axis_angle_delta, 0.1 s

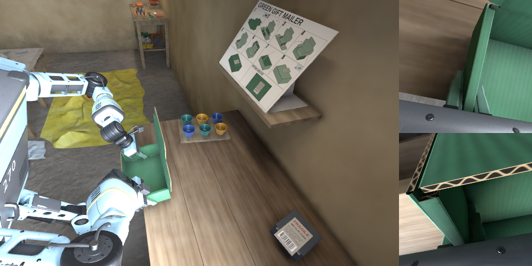R 476 -105 805, 52 1 -85, -2 100 0, 9. L 470 146 802, 49 0 -87, 1 -100 0, 9. Base. Camera 494 -507 1553, 26 67 -69, 95 -31 6

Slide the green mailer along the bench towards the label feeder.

right position: -0.1 -0.2 0.0; rotation: 0.07 -0.10 0.99 0.8; gripper: 0.0
left position: 0.1 0.0 -0.5; rotation: 0.64 -0.48 0.60 0.7; gripper: 0.0
base: 0.0 0.0 0.0
